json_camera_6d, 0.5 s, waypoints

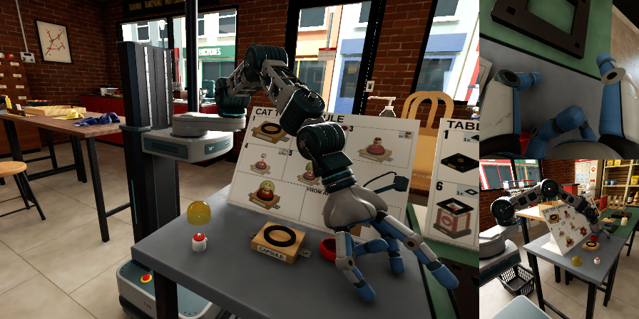R 245 200 405, 32 91 -25, -83 14 -55, 84, tips 0 -52 158, 93 0 158, 0 52 158, 24 0 98. Base. Camera 324, 4 -95 -30
{"arm": {"position": [0.245, 0.200, 0.405], "rotation": [0.462, -0.385, -0.799, -0.826, 0.139, -0.546], "gripper": 0.084, "thumb": [0.000, -0.052, 0.158], "index": [0.093, 0.000, 0.158], "middle": [0.000, 0.052, 0.158], "ring": [0.024, 0.000, 0.098]}, "base": [0.000, 0.000, 0.000]}

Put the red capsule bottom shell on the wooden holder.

{"arm": {"position": [0.229, 0.156, 0.425], "rotation": [0.334, -0.302, -0.893, -0.924, 0.083, -0.373], "gripper": 0.084, "thumb": [0.000, -0.051, 0.158], "index": [0.093, 0.000, 0.158], "middle": [0.000, 0.052, 0.158], "ring": [0.024, 0.000, 0.098]}, "base": [0.000, 0.000, -0.001]}
